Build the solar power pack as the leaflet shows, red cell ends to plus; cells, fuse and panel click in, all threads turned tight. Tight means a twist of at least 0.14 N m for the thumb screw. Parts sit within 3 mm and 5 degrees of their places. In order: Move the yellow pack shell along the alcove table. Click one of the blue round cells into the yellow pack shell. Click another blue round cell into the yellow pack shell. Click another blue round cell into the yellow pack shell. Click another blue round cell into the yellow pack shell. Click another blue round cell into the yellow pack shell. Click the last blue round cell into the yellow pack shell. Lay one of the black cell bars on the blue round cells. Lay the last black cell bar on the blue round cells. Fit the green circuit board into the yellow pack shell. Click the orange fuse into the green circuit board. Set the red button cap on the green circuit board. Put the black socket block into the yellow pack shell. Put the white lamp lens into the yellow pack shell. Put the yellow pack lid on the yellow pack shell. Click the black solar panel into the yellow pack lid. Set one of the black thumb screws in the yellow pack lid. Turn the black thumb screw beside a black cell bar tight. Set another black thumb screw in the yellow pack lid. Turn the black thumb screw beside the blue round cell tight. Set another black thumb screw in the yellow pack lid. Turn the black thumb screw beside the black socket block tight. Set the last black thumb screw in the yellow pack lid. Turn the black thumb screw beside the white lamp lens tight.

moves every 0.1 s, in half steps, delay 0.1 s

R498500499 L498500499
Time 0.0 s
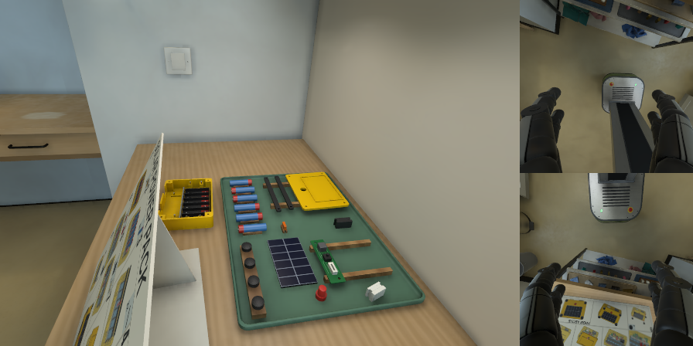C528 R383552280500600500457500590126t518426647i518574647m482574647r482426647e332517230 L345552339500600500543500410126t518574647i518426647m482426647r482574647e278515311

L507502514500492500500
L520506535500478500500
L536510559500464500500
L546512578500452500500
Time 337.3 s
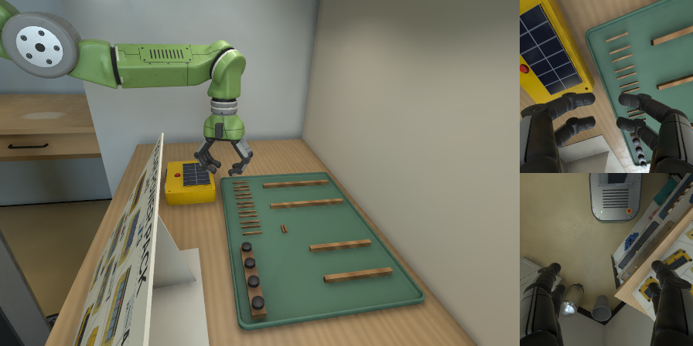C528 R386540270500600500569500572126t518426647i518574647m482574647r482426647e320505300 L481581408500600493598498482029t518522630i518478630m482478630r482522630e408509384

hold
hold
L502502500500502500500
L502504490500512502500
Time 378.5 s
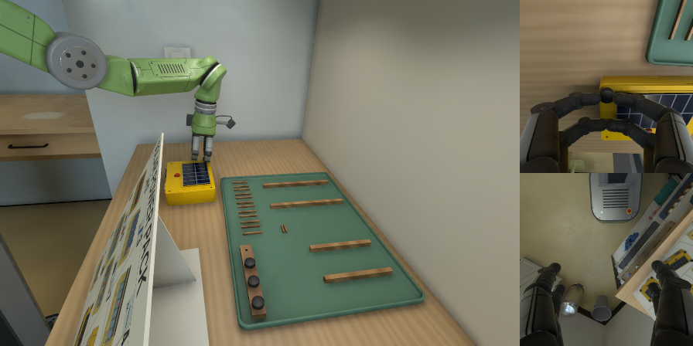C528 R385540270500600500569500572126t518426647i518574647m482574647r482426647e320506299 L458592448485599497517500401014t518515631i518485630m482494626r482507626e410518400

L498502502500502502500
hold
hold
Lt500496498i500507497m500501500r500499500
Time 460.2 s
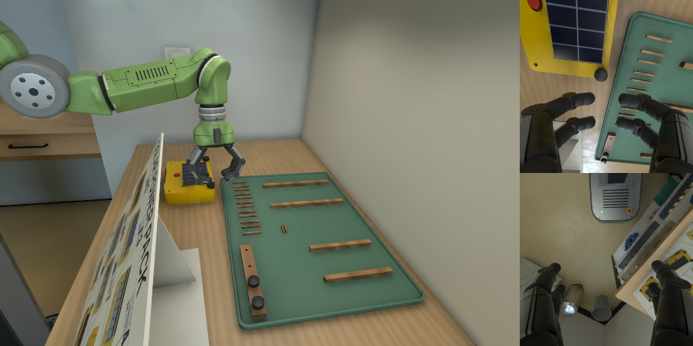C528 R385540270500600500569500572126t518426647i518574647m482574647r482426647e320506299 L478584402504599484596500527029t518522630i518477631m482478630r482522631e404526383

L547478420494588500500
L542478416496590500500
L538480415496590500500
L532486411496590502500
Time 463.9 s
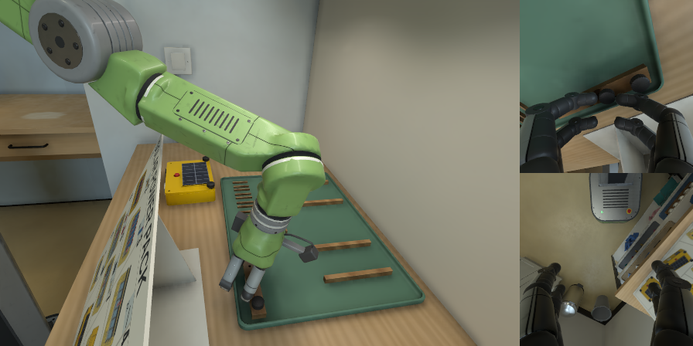C528 R386540270500600500569500572126t518426647i518574647m482574647r482426647e320506299 L496599342476597509466500406021t518518630i518481631m482481630r482518631e444504356

Lt500502500i500501499m500505500r500495500
Li500500499m500505500r500495500
Lm500505500r500495500
Lm500505500r500495500
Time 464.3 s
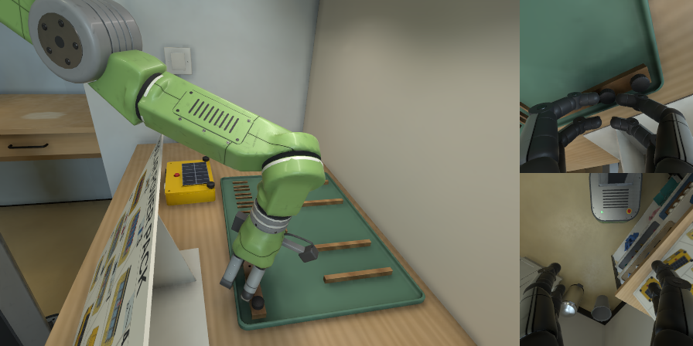C528 R385540270500600500569500572126t518426647i518574647m482574647r482426647e320506299 L496598342476597509466500406019t518519631i518483631m482486630r482514631e444504356

Lm500505500r500495500
Lm500505500r500495500
Lt500498500m500502500r500498500
Lt500494498i500505498m500504497r500496497
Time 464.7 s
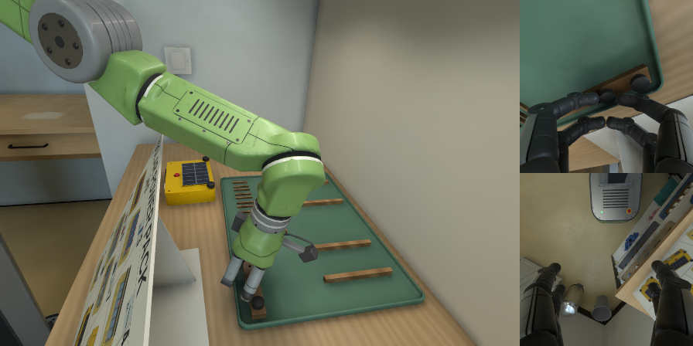C528 R385540270500600500569500572126t518426647i518574647m482574647r482426647e320506299 L496599342476597509466500406021t518520631i518483630m482492631r482507631e444504356

Lt500496500i500502500m500503499r500497499
Lm500502499r500498499
Lt500496498i500506497m500506497r500494497
Lt500493496i500511494m500510494r500490494
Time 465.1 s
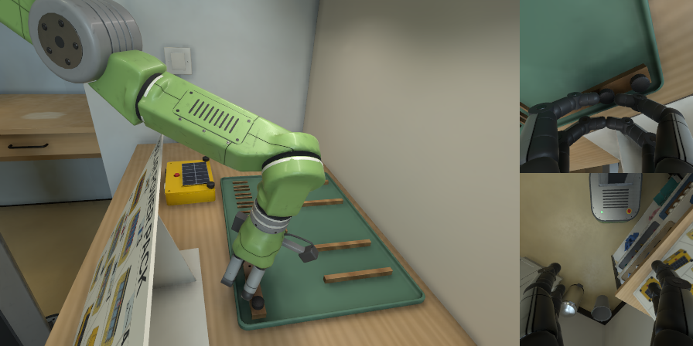C528 R385540270500600500569500572126t518426647i518574647m482574647r482426647e320506299 L496599342476597509466500406018t518517631i518483631m482493631r482506631e444504356

Lt500492496i500512493m500511493r500489493
L496496500t500491496i500512494m500512493r500488493
L496490500
L496484500
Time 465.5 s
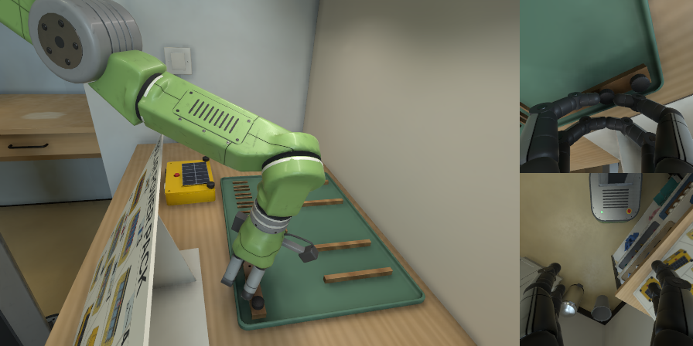C528 R386540270500600500569500572126t518426647i518574647m482574647r482426647e320506299 L496598342476597509466500406016t518516630i518484630m482494630r482506630e444504356

L496468500
L496454502500496500500
L496448512500482500500
L493452526500464502500
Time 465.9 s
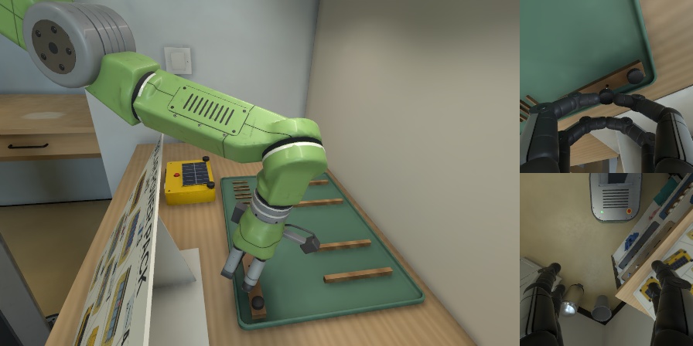C528 R386540270500600500569500572126t518426647i518574647m482574647r482426647e320506299 L496593342476597508467500406015t518515630i518484630m482494630r482506630e440506357

L490462542500440502500
L488472556500420502500
L485478563500410502500
L483478563500408502500
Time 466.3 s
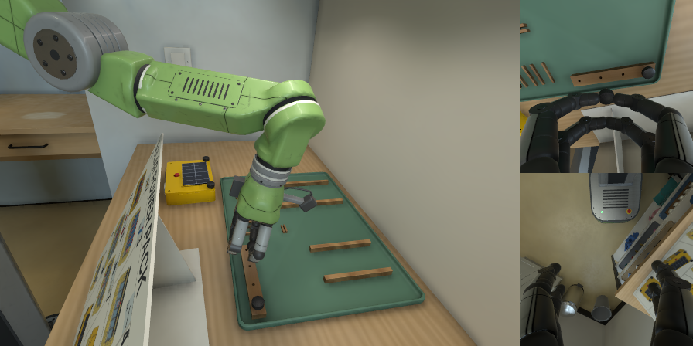C528 R385540270500600500569500572126t518426647i518574647m482574647r482426647e320506299 L494585350475597498507500400015t518515630i518484630m482494630r482506630e435509364

L479480561500408500500
L475482561500408500500
L473486561500408502500
L472488559500408502500
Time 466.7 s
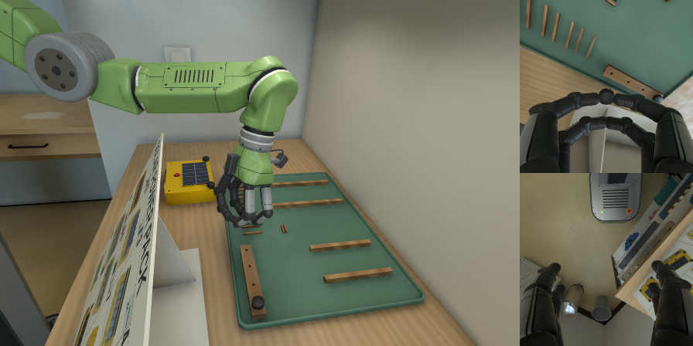C528 R386540270500600500569500572126t518426647i518574647m482574647r482426647e320506299 L491581363482597482568499427015t518515630i518484630m482494630r482506630e425516374

L470490559500408502500
L468492559500408502500
L466494557500408502500
L464494555500408502500
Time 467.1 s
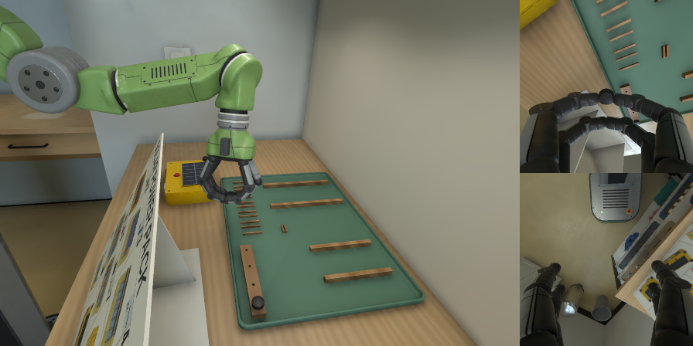C528 R385540270500600500569500572126t518426647i518574647m482574647r482426647e320506299 L486578375497597474599499486015t518515630i518484630m482494630r482506630e411523379

L462496552500410500500
L460500552500408500500
L460502552500408502500
L460500550500408502500
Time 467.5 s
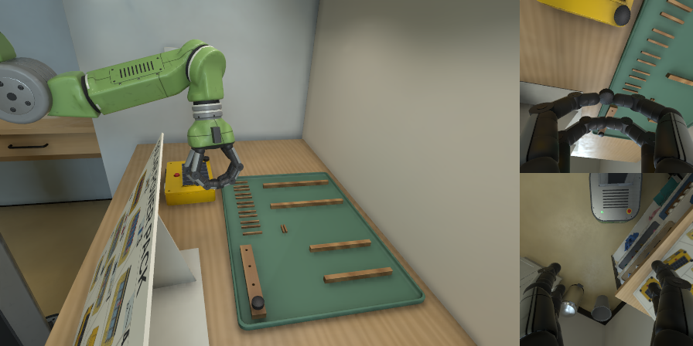C528 R385540270500600500569500572126t518426647i518574647m482574647r482426647e320506299 L478578387514596477586499551015t518515630i518484630m482494630r482506630e396528379

L458502548500408500500
L458504548500408500500
L456506548500408502500
L458506546500408502500
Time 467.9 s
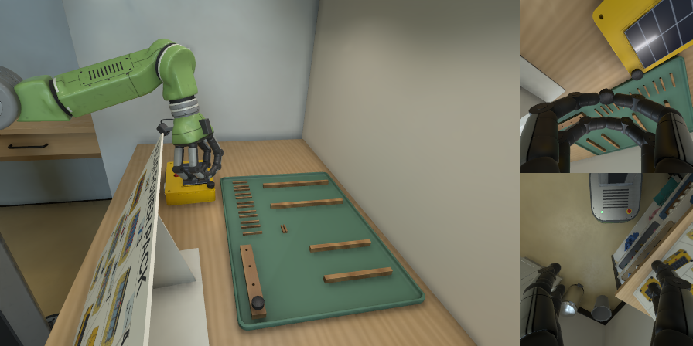C528 R385540270500600500569500572126t518426647i518574647m482574647r482426647e320506299 L470578398525596490535500594015t518515630i518484630m482494630r482506630e384530375

L458508546502408500500
L458508546502408500500
L458508546500406500500
L458510546500406500500
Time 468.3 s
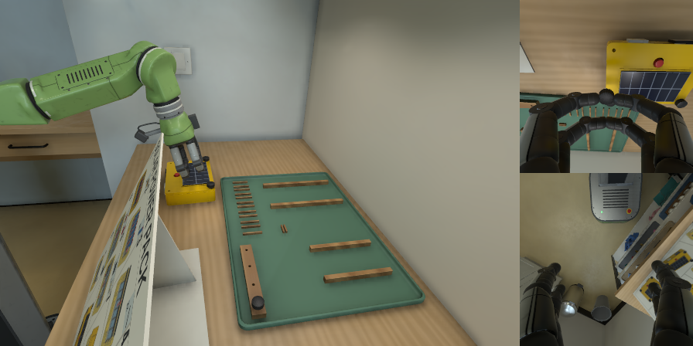C528 R385540270500600500569500572126t518426647i518574647m482574647r482426647e320506299 L462580408525596508469500595015t518515630i518484630m482494630r482506630e377531372

L458510546500408502500
L460510546500408502500
L460508548500406500500
L462508548500408500500
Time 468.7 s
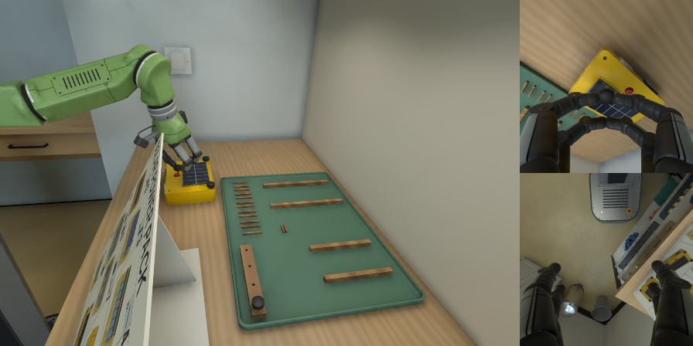C528 R385540270500600500569500572126t518426647i518574647m482574647r482426647e320506299 L453582418514597521416500554015t518515630i518484630m482494630r482506630e376532371

L462510548500408500500
L462510548500406502500
L462508550500408502500
L464508553500408502500
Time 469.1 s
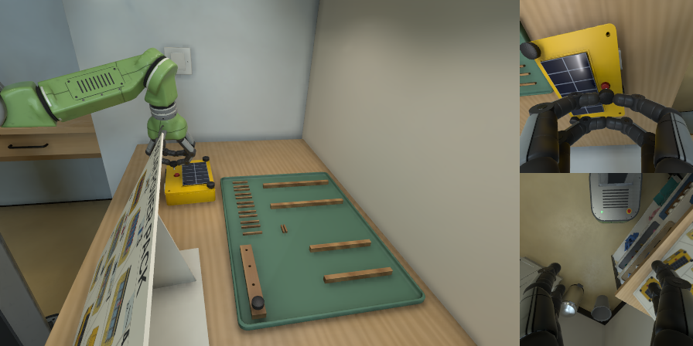C528 R385540270500600500569500572126t518426647i518574647m482574647r482426647e320506299 L444585429498597525401501489015t518515630i518484630m482494630r482506630e380532373

L464508553500408500500
L466506553502410500500
L470504545500424500500
L477502533500444502500
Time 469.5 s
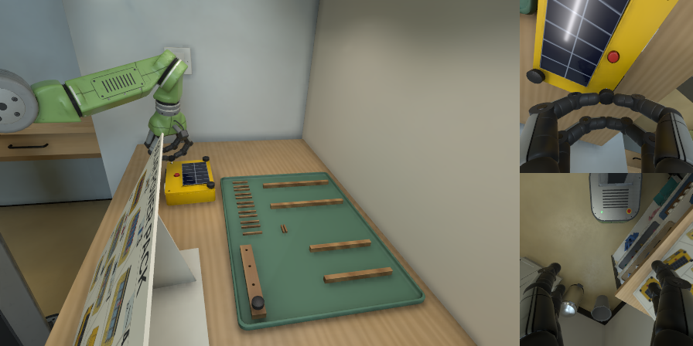C528 R385540270500600500569500572126t518426647i518574647m482574647r482426647e320506299 L437587440482597518430500429015t518515630i518484630m482494630r482506630e388532380

L483502521500464502500
L490500512500478500500
hold
L498498500502498500500
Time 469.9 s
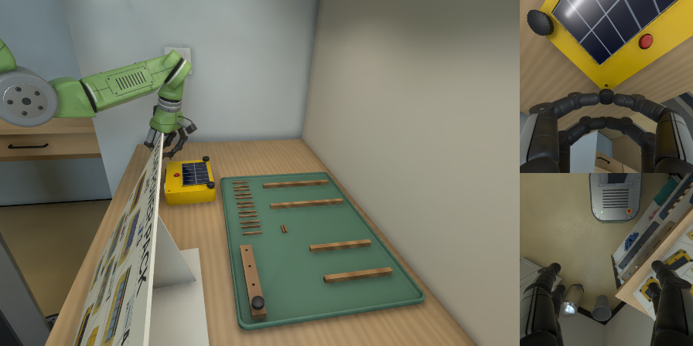C528 R385540270500600500569500572126t518426647i518574647m482574647r482426647e320506299 L433587445477597511455500411015t518515630i518484630m482494630r482506630e392532384

hold
hold
hold
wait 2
L496508500496500498500
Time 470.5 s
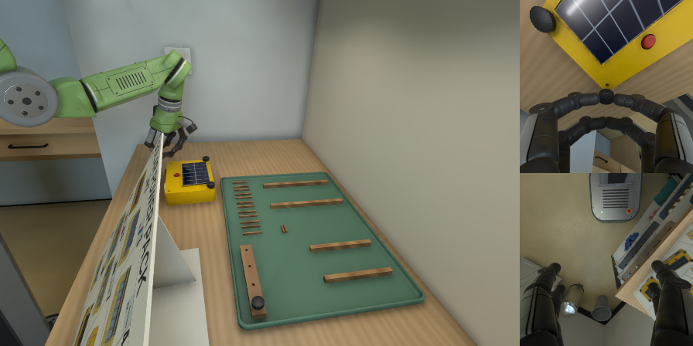C528 R385540270500600500569500572126t518426647i518574647m482574647r482426647e320506299 L433587445477597512456500410015t518515630i518484630m482494630r482506630e392532384

L496518500494498498500
L496518500
L498514500
L498512498
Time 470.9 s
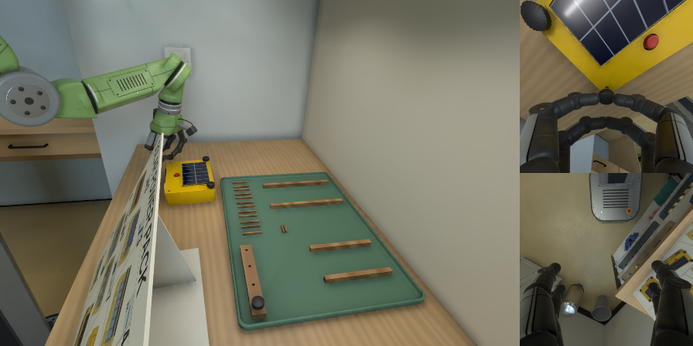C528 R385540270500600500569500572126t518426647i518574647m482574647r482426647e320506299 L433590445478597509456498410015t518515630i518484630m482494630r482506630e392532385

L498510498
L498506498
hold
hold
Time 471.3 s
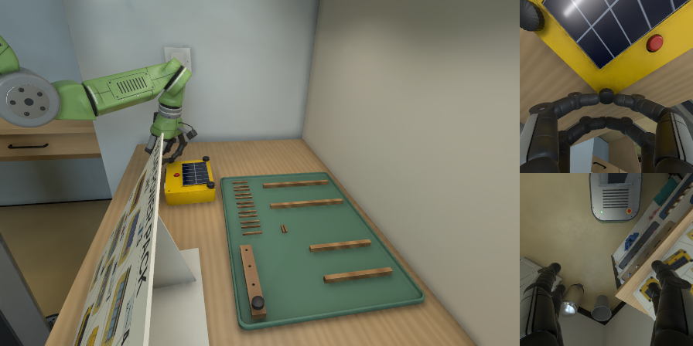C528 R385540270500600500569500572126t518426647i518574647m482574647r482426647e320506299 L433592445478597509456498410015t518515630i518484630m482494630r482506630e392532385

hold
L502500504502548500500
L506500510504596500500
L510500510504616500500
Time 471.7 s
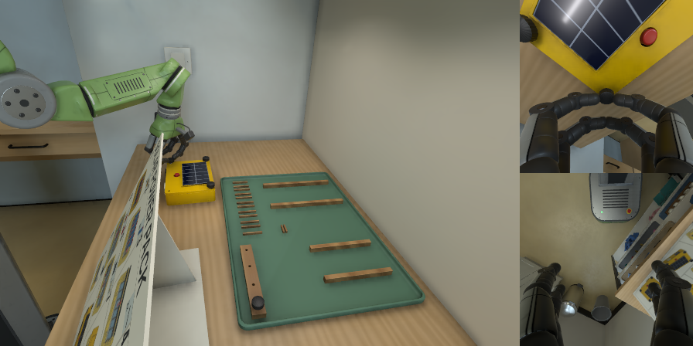C528 R385540270500600500569500572126t518426647i518574647m482574647r482426647e320506299 L433592446481597515437499422015t518515630i518484630m482494630r482506630e391532384

L510500506502618500500
L512500502502618500500
L512500500502618498500
L510500496500618498500
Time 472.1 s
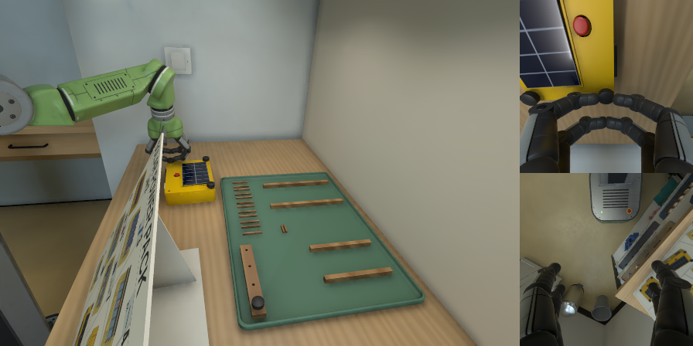C528 R385540270500600500569500572126t518426647i518574647m482574647r482426647e320506299 L437592448499597525400500495015t518515630i518483630m482494630r482506630e385533377

L510500494500618500500
L508500490502618500500t500494497
L506500488502616498500
L504500488500616498500
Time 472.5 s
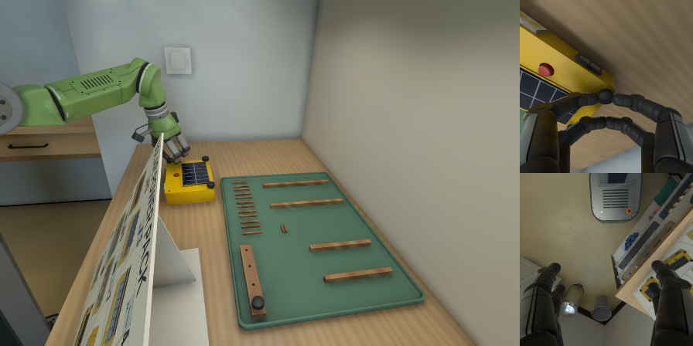C528 R385540270500600500569500572126t518426647i518574647m482574647r482426647e320506299 L441592446519597518431500572015t518515630i518483630m482494630r482506630e382533375

L501500486500618500500
L499500486502618498500
L495500486502618498500
L491500488500618500500
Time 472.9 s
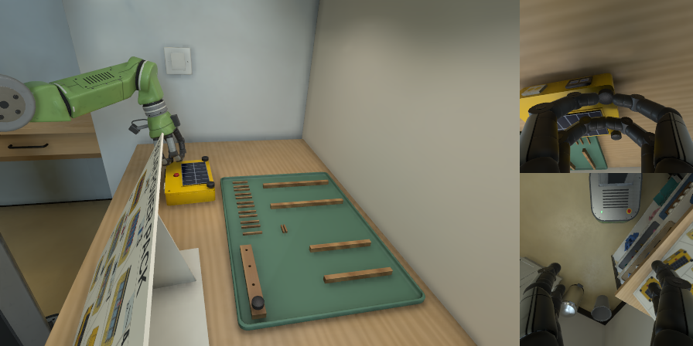C528 R385540270500600500569500572126t518426647i518574647m482574647r482426647e320506299 L442592442526596498508500600015t518515630i518483630m482494630r482506630e384532378

L488500490500618500500
L486500491500618500500
L484500493500618498500
L482500497500618498500
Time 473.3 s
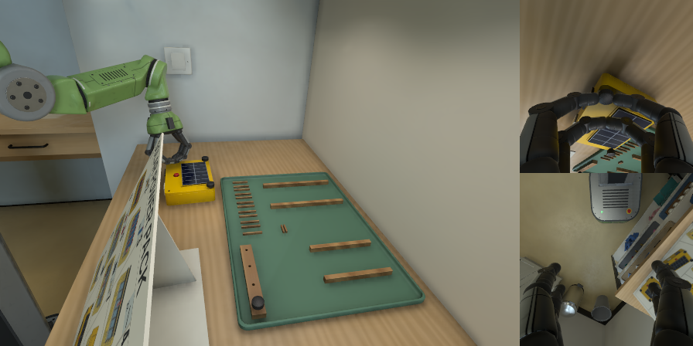C528 R385540270500600500569500572126t518426647i518574647m482574647r482426647e320506299 L440592439518597481573500568015t518515630i518483630m482494630r482506630e389530386

L482500501500618500500
L482500505500618500500
L484500507500616500500
L484500507500616500500
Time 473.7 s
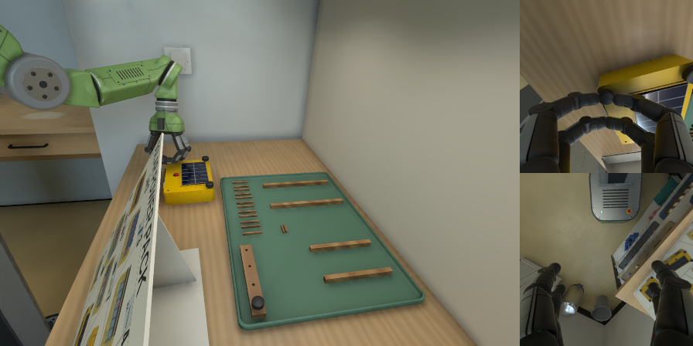C528 R385540270500600500569500572126t518426647i518574647m482574647r482426647e320506299 L436592438495597475598499479015t518515630i518484630m482494630r482506630e394526392

L486500509500616500500
L490500512500602500500
L492500510500584500500
L496500508500562500500
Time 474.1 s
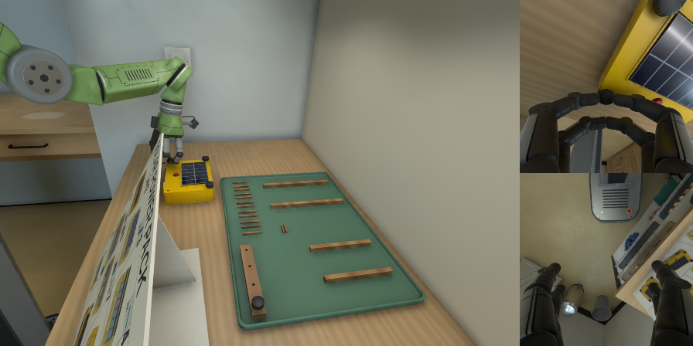C528 R385540270500600500569500573126t518426647i518574647m482574647r482426647e320506299 L433592440479597485556500417015t518515630i518484630m482494630r482506630e396523392

L498500506500542500500
L500500502500522500500
hold
L500500500
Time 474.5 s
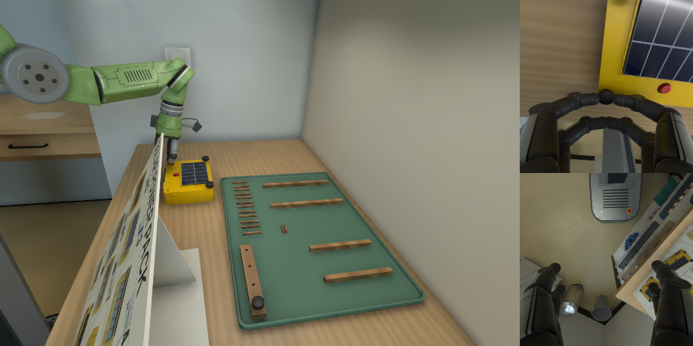C528 R385540270500600500569500573126t518426647i518574647m482574647r482426647e320506299 L432592442476597492533500406015t518515630i518484630m482494630r482506630e396523390

hold
Lt500495498i499509496m500509495r500491495
Lt500498499i500503499m500503498r500497498
Lt500501500i500499500m500499500r500501500
Lt500501500
Lt500502500i500499500m500498500r500502500
Lt500503500i500498500m500498500r500502500
Lt500506500i500495500m500493500r500507500
